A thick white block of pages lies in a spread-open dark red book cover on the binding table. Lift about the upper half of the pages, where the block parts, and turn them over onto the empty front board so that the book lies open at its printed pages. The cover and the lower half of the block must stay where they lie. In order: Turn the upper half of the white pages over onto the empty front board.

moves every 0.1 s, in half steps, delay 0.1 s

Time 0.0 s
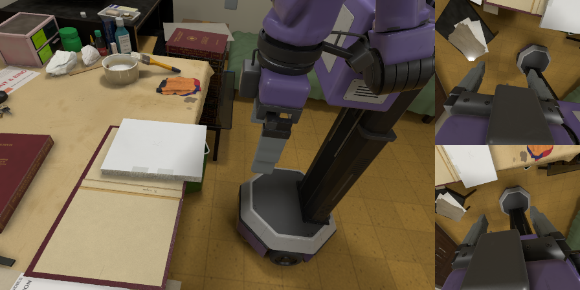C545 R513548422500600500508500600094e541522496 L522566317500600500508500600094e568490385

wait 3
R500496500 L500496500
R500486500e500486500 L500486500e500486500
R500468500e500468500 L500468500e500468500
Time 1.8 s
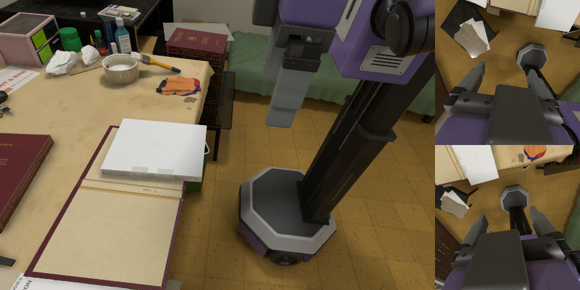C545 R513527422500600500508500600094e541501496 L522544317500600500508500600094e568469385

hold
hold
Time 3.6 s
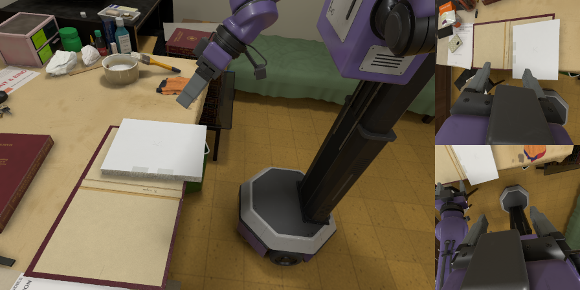C545 R513527422500600500508500600094e541501496 L489583367445581480518536592072e569469387

L465546577488500515500e434538497
L483526542e449518454
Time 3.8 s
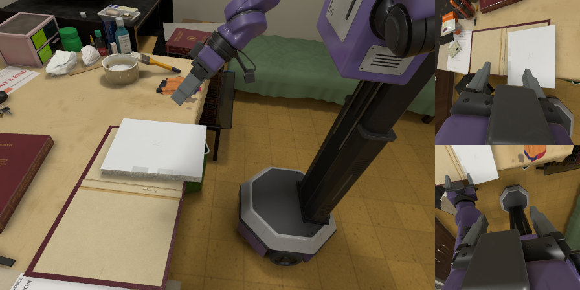C545 R512527422500600500508500600094e541501496 L485589376440576476516541590072e562473389

Le463504421
Le468502408
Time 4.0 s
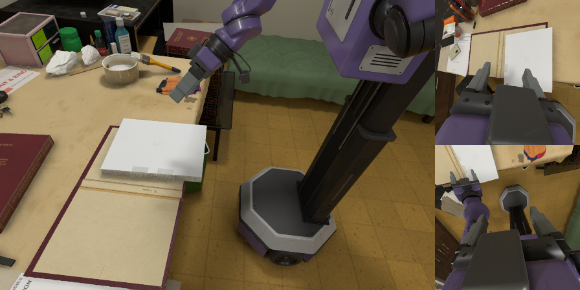C545 R512527423500600500508500600094e541501496 L484591379438574474515543589072e557476387

L500500500502500500496e470506406
L490514521496500504500e461522451
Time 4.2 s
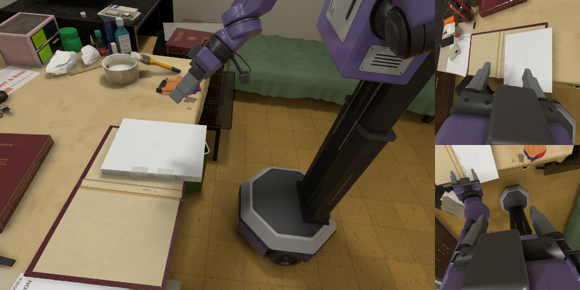C545 R513527422500600500508500600094e541501496 L484591379438574474515543589072e555476380

L474536553489498509500e447548522
L470544565487498509500e444556548
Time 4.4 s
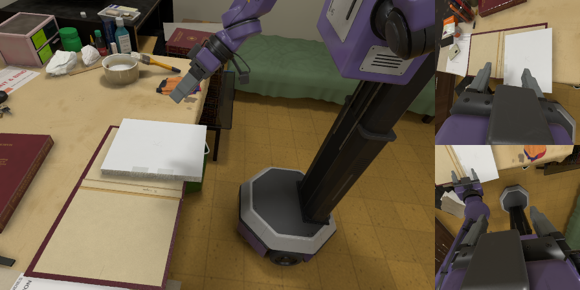C545 R513527422500600500508500600094e541501496 L483592380438574474514544589068e552477373

L480532552489498507500e454546517
Le465530468
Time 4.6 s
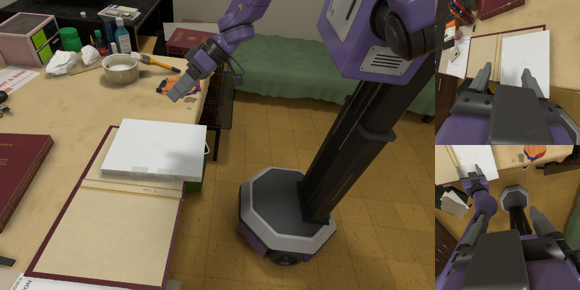C545 R513527422500600500508500600094e541501496 L480596386436571470512548587068e547481378

Le471522436
L495510509498500502496e468530460
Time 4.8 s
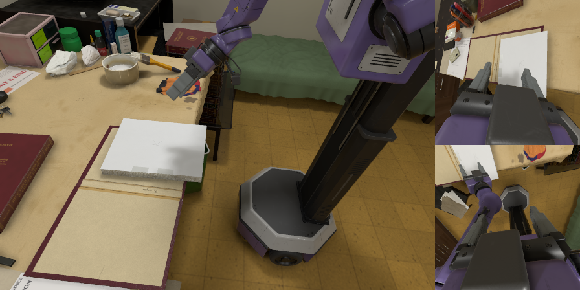C545 R512527423500600500508500600094e541501496 L480597388436570468511550586068e544484377

L479532540489498505500e459554526
L473546561485496506500e455568557
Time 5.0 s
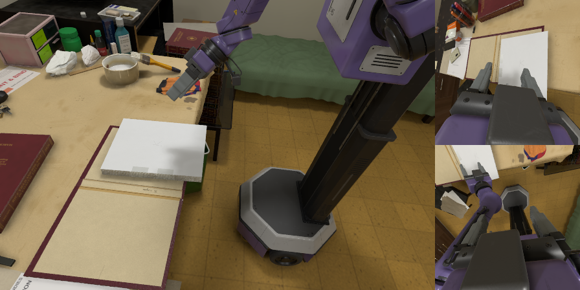C545 R513527422500600500508500600094e541501496 L479597388435569468511550586064e541486372

L480538556e460562536
L490518533494498503500e468548484
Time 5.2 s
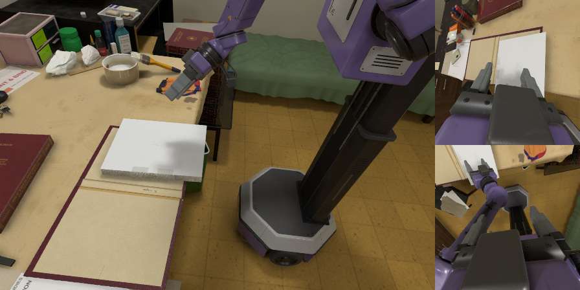C545 R513527422500600500507500600094e541501496 L477602393434566464509554584064e538492376

L499504508e474536449
L495514511494498501496e471548475
